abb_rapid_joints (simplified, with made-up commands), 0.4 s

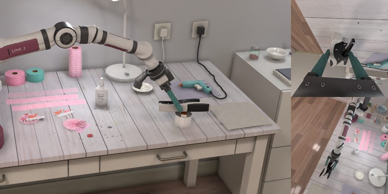R joints -22 71 41 -26 43 6, 655 226 77, 54 6 -84, -23 97 -8, 61. Camera 544 -1331 889, 0 89 -45, 100 3 5
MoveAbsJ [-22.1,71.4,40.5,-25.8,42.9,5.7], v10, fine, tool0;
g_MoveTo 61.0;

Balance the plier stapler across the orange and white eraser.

MoveAbsJ [-22.2,72.0,41.4,-26.2,40.9,7.3], v30, fine, tool0;
g_MoveTo 51.5;
